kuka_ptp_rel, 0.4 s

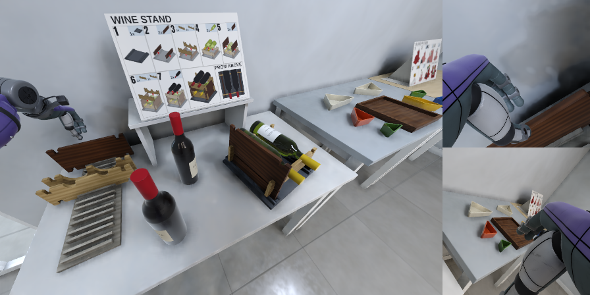R joints 118 102 -56 136 -119 90 -119, 387 -440 395, 32 -22 -92, 76 -52 39, 96, tips 15 -12 123, 21 106 124, 4 106 125, -13 107 122. L joints 91 61 -49 63 57 -65 23, 613 531 175, 0 0 -100, -91 -42 0, 27, tips 15 -26 125, 21 -67 126, 4 -68 125, -12 -68 122. Torso joints 426. Base. Head 0 43. Camera 171 0 513, 73 0 -68, 0 -100 0

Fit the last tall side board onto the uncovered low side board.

L: PTP_REL {A1 -0.53, A2 -0.32, A3 0.02, A4 -0.76, A5 -0.23, A6 0.62, A7 0.47}
L: GRIP(27.2)
